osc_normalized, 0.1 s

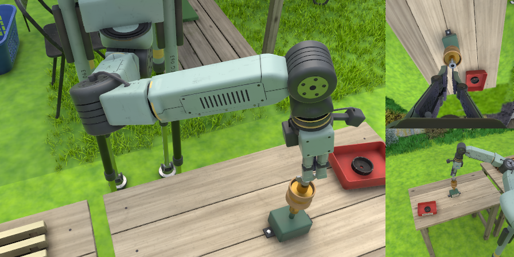R 713 283 240, 6 25 -97, -98 22 0, 9. Base. Camera 1067 -59 808, -66 19 -72, 27 96 0

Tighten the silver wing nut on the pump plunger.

[0.018, -0.004, 0.001, 0.199, -0.045, -0.010, 1.00, 0.000, 0.000, 0.000]
